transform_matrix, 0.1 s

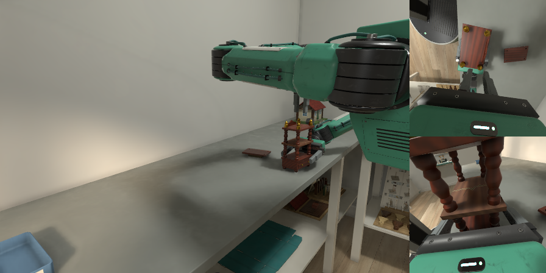R 467 -73 46, -17 95 -25, 98 17 0, 110. L 495 -114 225, 0 0 -100, 98 18 0, 26. Base. Camera -189 743 371, 83 -50 -23, -52 -85 -3
right matrix: -0.046 0.985 -0.167 0.467 0.249 0.173 0.953 -0.073 0.967 0.002 -0.253 0.046; gripper: 0.110
left matrix: -0.177 0.984 0.000 0.495 0.984 0.177 0.005 -0.114 0.004 0.001 -1.000 0.225; gripper: 0.026
base: 0.000 0.000 0.000

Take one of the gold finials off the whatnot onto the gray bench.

right matrix: -0.048 0.985 -0.166 0.467 0.251 0.173 0.953 -0.073 0.967 0.004 -0.255 0.046; gripper: 0.070
